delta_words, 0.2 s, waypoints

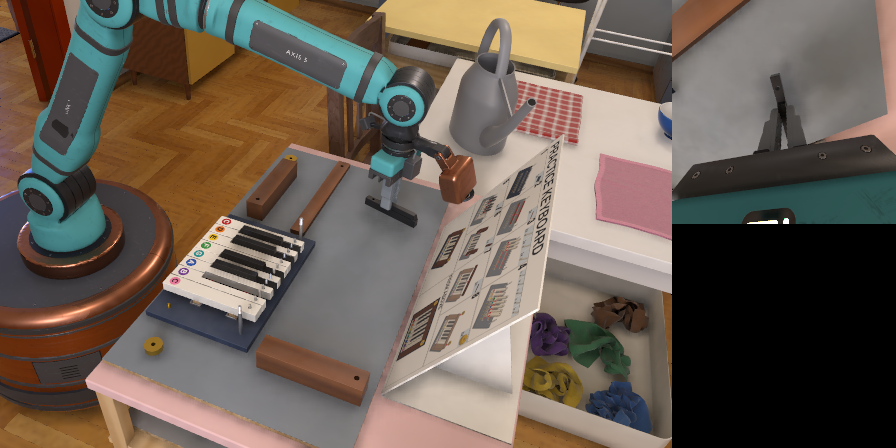R 156 674 884, 0 100 0, 59 0 81, 9. Camera 731, 5 64 76, 100 -8 0

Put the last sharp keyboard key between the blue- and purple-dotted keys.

R left 31 up 51 near 30 cw 20 close 9
